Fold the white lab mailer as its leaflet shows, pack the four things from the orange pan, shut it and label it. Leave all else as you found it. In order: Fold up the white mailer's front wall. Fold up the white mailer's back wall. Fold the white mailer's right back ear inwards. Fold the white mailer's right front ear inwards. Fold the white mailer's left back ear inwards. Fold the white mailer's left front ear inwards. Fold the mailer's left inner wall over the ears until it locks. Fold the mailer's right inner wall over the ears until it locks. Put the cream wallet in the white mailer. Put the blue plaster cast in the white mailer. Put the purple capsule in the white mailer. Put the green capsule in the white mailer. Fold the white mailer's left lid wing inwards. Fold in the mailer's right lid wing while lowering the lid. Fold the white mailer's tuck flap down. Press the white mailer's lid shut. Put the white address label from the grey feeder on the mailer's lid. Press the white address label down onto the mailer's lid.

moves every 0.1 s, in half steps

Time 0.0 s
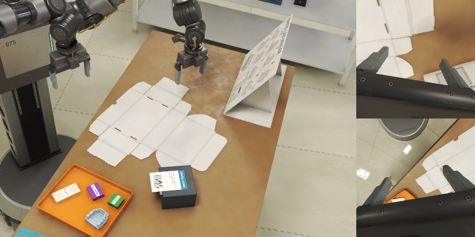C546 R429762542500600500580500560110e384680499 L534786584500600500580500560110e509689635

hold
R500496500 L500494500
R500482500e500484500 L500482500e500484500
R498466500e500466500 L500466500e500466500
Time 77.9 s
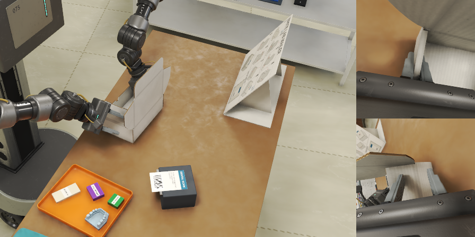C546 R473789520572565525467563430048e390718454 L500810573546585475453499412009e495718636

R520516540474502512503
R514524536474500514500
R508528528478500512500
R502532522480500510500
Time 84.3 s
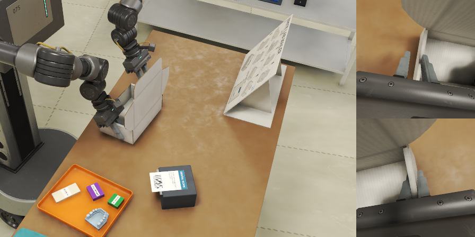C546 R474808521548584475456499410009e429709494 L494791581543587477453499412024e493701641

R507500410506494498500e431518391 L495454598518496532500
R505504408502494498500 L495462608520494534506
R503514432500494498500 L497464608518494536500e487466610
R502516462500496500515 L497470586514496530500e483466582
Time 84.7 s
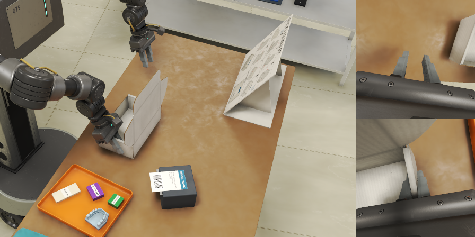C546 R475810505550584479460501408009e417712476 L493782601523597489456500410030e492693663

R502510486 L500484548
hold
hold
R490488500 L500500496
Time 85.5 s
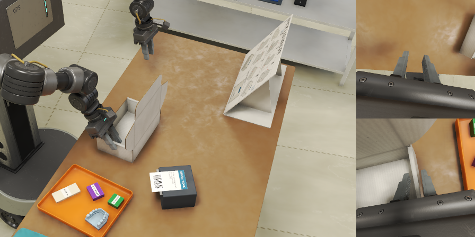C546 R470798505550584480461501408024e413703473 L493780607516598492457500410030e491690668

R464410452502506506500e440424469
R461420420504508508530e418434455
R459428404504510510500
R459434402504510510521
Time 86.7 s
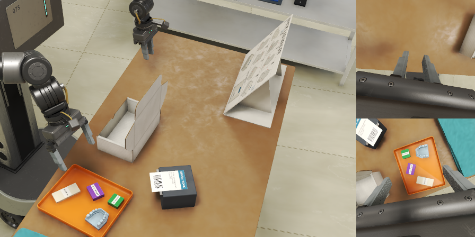C546 R448758456532593481447501415110e369681455 L492780607516598492457500410030e491690668

hold
hold
hold
hold
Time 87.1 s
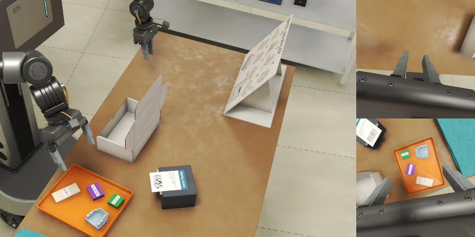C546 R448758456532593480447500415110e369681455 L493780607516598492457500410030e491690668

L500500502
hold
hold
L500498500
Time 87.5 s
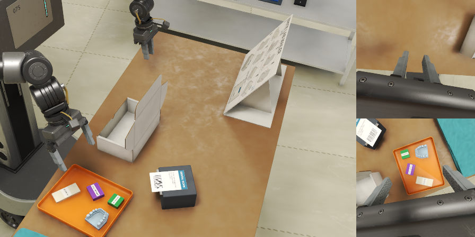C546 R448758456532593480447500415110e369681455 L493780607516598492457500410030e491690668

hold
hold
R494520504506526502496
R488540508512554504500
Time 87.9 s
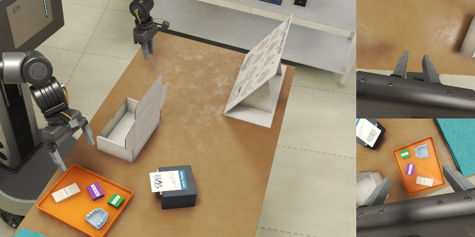C546 R448759456530593480442501418110e370682455 L493780607516598492457500410030e491690668

R486552510516568506500
R486550508514568506496
R484552508512570508500e548514512
R484550510510570506496e548514514
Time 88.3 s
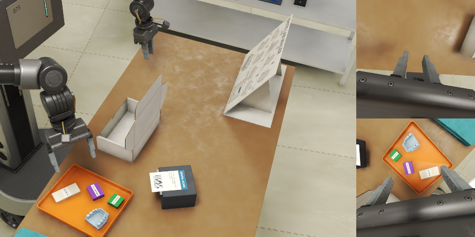C546 R445770458515596478411504455101e379685457 L493780607516598492457500410030e491690668

R484550510508570506500
R484550510506570506496
R484552510502570508500e552512520
R484550510498570508496e554510524
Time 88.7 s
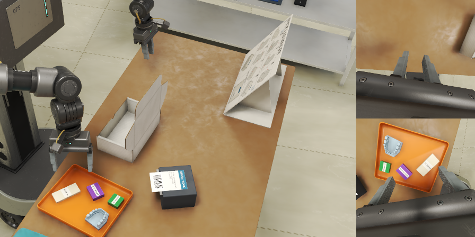C546 R441780460500598478400500503093e388689459 L493780607516598492457500410030e491690669

R486548510496570508500e550522520
R484550510494572506496e546534516
R484550508492570506500e548524522
R484550508488568506496e548524524
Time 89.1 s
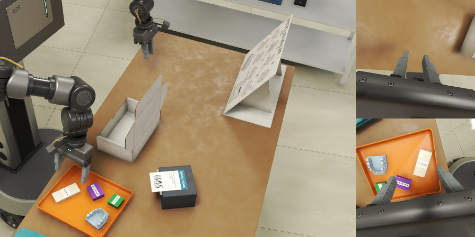C546 R438790462484596478414497550086e398694464 L493780607516598492457500410030e491690669

R484548510486568506500e546536522
R486546512488564506496e538544516
R490530508492542504500
R496510502496516502496
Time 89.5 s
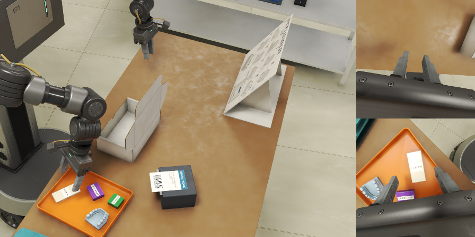C546 R436799464471594480442500581078e406701467 L493780607516598492457500410030e491690668

hold
R500498500500500500496
hold
R500500500500500500496
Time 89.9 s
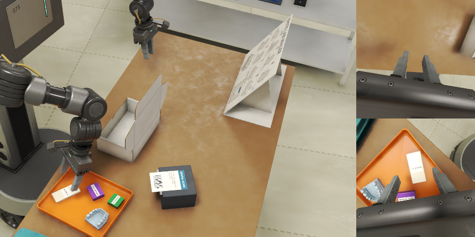C546 R436799464471593480443500582070e406701468 L493780607516598492457500410030e491690668

hold
R498500500500500500496
hold
R500500500500500500496
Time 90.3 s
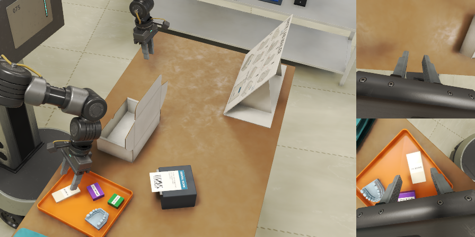C546 R435799464471593480443500582062e406701467 L493780607516598492457500410030e491690668

R502518502
R502544504500500500496
R500556504
R500548500500500500497
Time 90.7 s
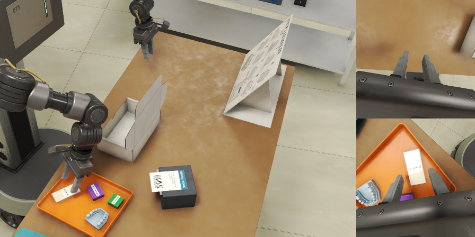C546 R436806464471593480443500582054e408706468 L493780607516598492457500410030e491690668

R500534500
R500530500
R500522500
R500510500
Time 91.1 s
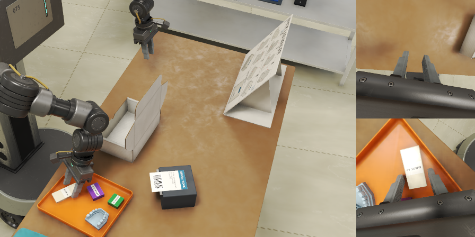C546 R436812464471593480443500582051e409711468 L493780607516598492457500410030e491690668

hold
R498500500500500498496
R498500500
R500500500500500500500
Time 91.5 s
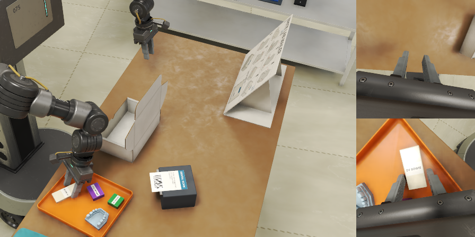C546 R435813464471594480443500582047e409711468 L493780607516598492457500410030e491690668

R502500500500500500496
hold
R500500500500500500496
hold
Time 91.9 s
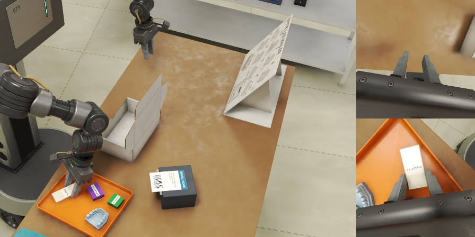C546 R436813464471594480443500582040e409711468 L493780607516598492457500410030e491690668

R498500500500500500496
hold
hold
hold
R500484500
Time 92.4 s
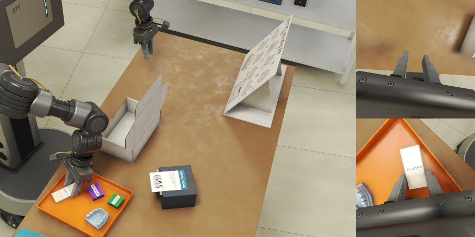C546 R436813464471594480443500582039e409711468 L493780607516598492457500410030e491690668

R500462500
R500438500
R500420502e490440504
R500434502e494440510
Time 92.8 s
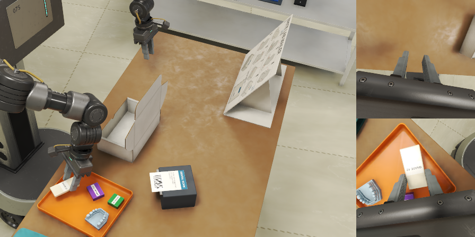C546 R436802464472594480443501582039e407703467 L493780607516598492457500410030e491690668

R500466502e498466508
hold
hold
hold
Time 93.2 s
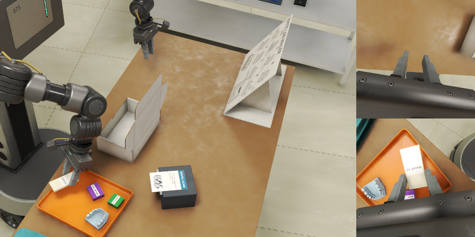C546 R436798464471594480443500582039e406699468 L493780607516598492457500410030e491690669

R506496514500474500500
R514492528500448500500
R518490536500434500500
R518490536500434500500
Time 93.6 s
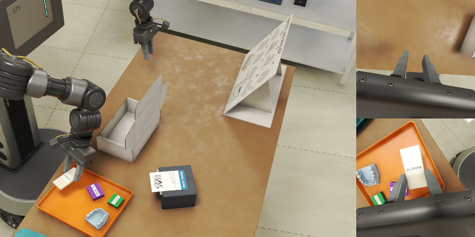C546 R438797469478594472422500563039e407696470 L493780607516598492457500410030e491690668

R518490536500434500500
R520490536500434500500
R520490538500436500500e506474516
R520490538500436500500
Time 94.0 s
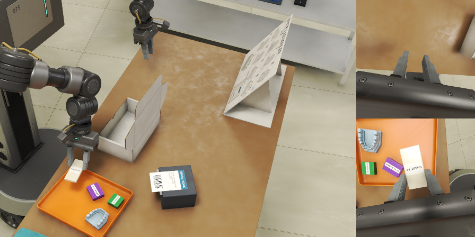C546 R442795476493593465402500520039e409692473 L493780607516598492457500410030e491690668

R518490538500436500500
R518490538502434500500
R518490536502434500500e490498492
R520492536500434500500e486510482
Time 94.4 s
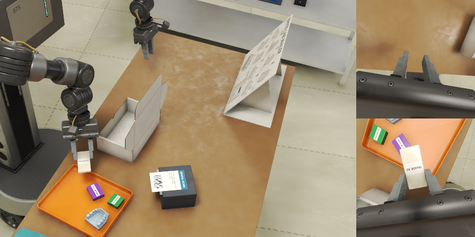C546 R446793484509594466403500474039e408689473 L493780607516598492457500410030e491690668

R520492534500434500500e486508484
R520492534500434500500
R520488538500434500500
R520490542500434498500
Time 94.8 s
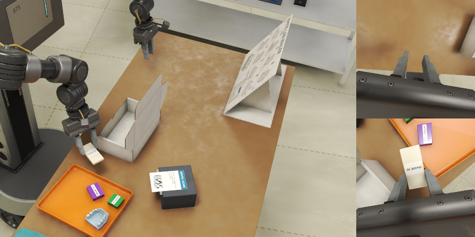C546 R450791491523594473425499433039e405690470 L493780607516598492457500410030e491690668

R528490552502434498500
R537492566502438500500
R555494586500458500500e548494546
R571498603500478500500
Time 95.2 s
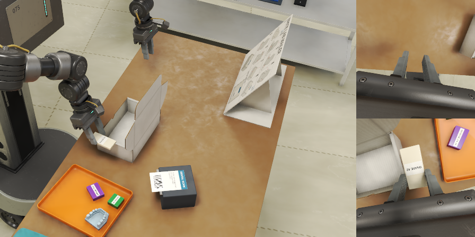C546 R457789504532594485457500409039e407690472 L493780607516598492457500410030e491690668

R581498615
R581498615
R579500613e577506613
R577502607
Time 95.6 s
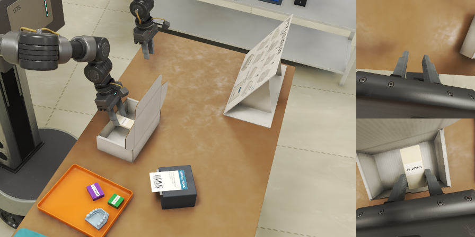C546 R474789527532594486461500408039e424691493 L493780607516598492457500410030e491690668

R571514599
R561532587
R540562554
R516584522
